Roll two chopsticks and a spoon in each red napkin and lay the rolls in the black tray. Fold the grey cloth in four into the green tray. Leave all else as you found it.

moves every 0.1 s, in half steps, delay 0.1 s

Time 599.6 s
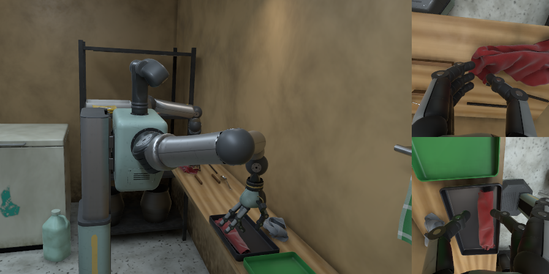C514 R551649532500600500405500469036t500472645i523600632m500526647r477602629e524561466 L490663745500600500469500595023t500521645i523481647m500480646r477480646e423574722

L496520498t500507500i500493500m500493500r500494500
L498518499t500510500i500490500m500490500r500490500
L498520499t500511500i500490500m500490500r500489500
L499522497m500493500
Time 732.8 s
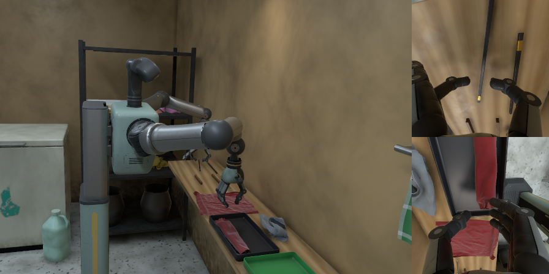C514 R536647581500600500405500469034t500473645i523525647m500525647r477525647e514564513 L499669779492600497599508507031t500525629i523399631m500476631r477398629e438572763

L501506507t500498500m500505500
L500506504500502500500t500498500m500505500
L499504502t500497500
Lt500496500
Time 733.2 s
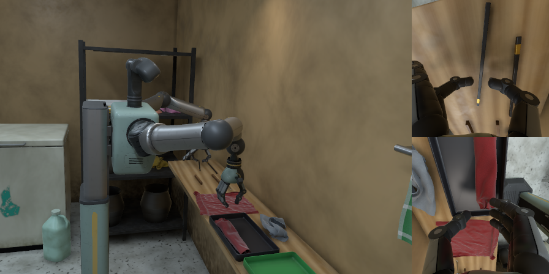C514 R536647581500600500405500469034t500473645i523525647m500525647r477525647e514564513 L499670781492600497599508506023t500522629i523399631m500482631r477398629e439572762

Lt500500499
Lt500498498i500501500m500505498r500503503
L498502499t500498500i500498498m500501500r500499500
L498508499t500499499i500498498m500502499r500500501
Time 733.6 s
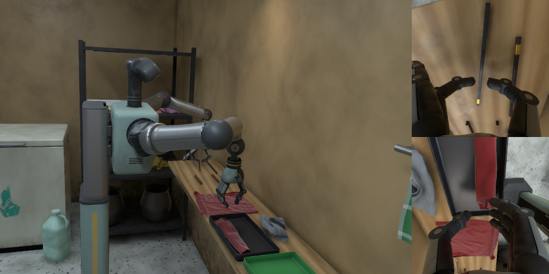C514 R536647581500600500405500469034t500473645i523525647m500525647r477525647e514564513 L499670781492600497599508506018t500520628i523401632m500485630r477399630e439572762

L496514498t500499501i500497498m500498501r500499499
L496518498i500496496
L496518498i500497497
L498516499
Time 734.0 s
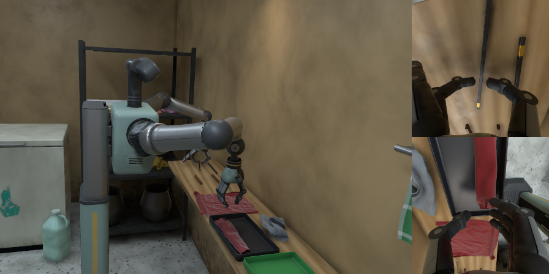C514 R536647581500600500405500469034t500473645i523525647m500525647r477525647e514564513 L499673781492600497599509506018t500519629i523399630m500484630r477398629e439574763

L498514499
L498512499
L498510499
L499508497
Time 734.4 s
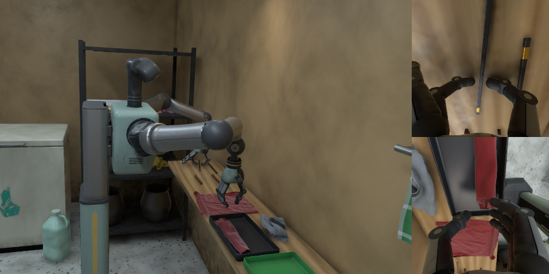C514 R536647581500600500405500469034t500473645i523525647m500525647r477525647e514564513 L499676781492600497599508506018t500519629i523397629m500483630r477397629e440575763

hold
L498504499
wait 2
Lt500497500m500503500
Lt500495500m500505500
Lm500505500
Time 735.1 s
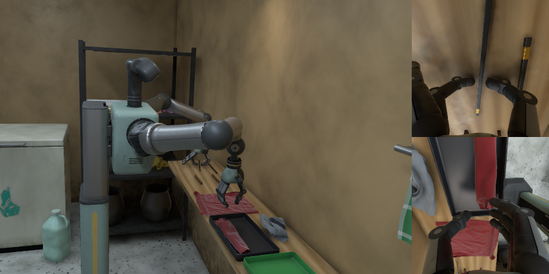C514 R536647581500600500405500469034t500473645i523525647m500525647r477525647e514564513 L499677781492600497599508506015t500517629i523397629m500485631r477397629e440575763

Lt500496500m500505500
Lm500505500
Lt500497501m500505500
Lt500497501m500505500
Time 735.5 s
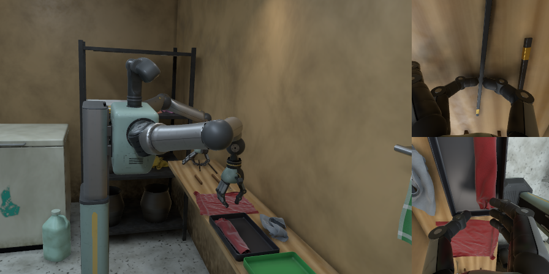C514 R536647581500600500405500469034t500473645i523525647m500525647r477525647e514564513 L499677781492600497599508506006t500513628i523397629m500490631r477397629e440575763

Lt500501500m500502499
Lt500499498i500504504m500504496r500504503
Li500506505m500505496r500506505
Lt500497498i500506505m500505497r500506505
Lt500497499i500506505r500506505
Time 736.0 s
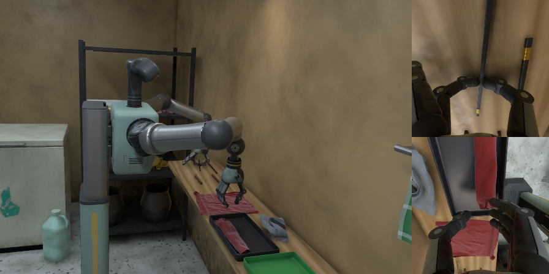C514 R536647581500600500405500469034t500473645i523525647m500525647r477525647e514564513 L499677781492600497599508506003t500513628i523400632m500492630r477401632e440575763

Li500506505r500506505
Li500507505r500507505
Li500503502
hold
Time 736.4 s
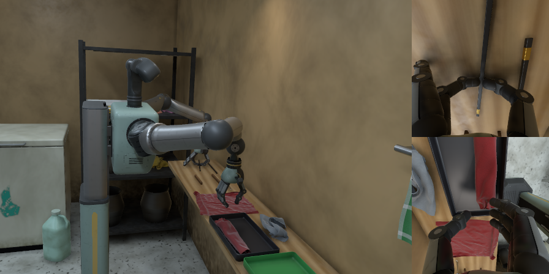C514 R536647581500600500405500469034t500473645i523525647m500525647r477525647e514564513 L499677781492600497599508506002t500512628i523407637m500492630r477408638e440575763

Li500503502m500505498r500503502
hold
Li500504503r500503502
hold
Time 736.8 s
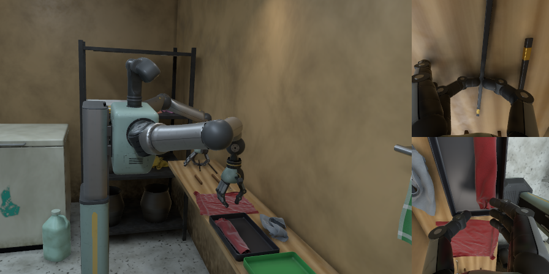C514 R536647581500600500405500469034t500473645i523525647m500525647r477525647e514564513 L498677781491600497599509506002t500512628i523409638m500492630r477410639e440575763

Li500502501r500502501
Li500500499
hold
L500498500i500504502r500503502
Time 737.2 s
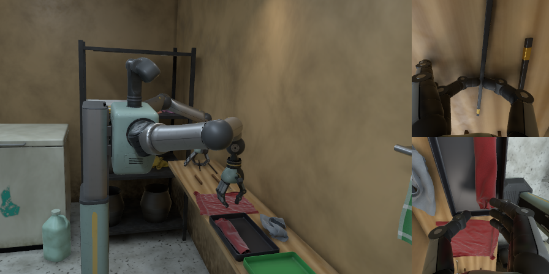C514 R536647581500600500405500469034t500473645i523525647m500525647r477525647e514564513 L498677781491600497599509506002t500512628i523409638m500492630r477411640e440575762

L498492499i500507504r500504502
L498486499e498488499
L498482499i500506503r500502501e496482498
L499480497r500503501e498488499
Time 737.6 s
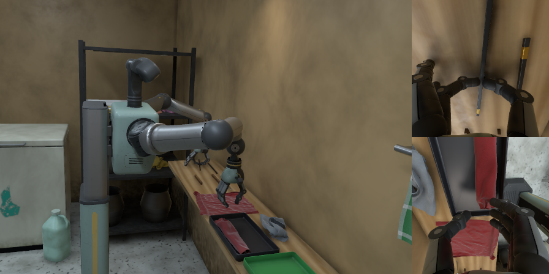C514 R536647581500600500405500469034t500473645i523525647m500525647r477525647e514564513 L499675781492600497599509506002t500512628i523415641m500493630r477415642e440574762

L499478497
L498480499
L498484499
L498490499
